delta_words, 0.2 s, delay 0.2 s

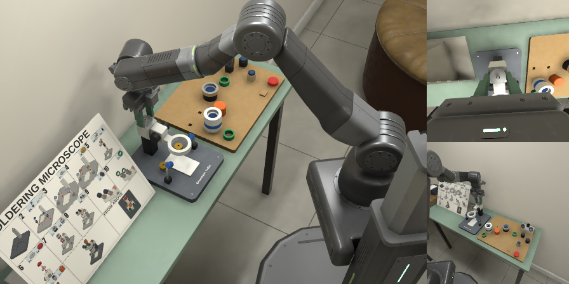R -202 1085 994, 0 100 0, 49 0 87, 37. Base. Camera 1236, -1 77 64, 100 1 0

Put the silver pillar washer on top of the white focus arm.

R down 7 open 15 B500500500
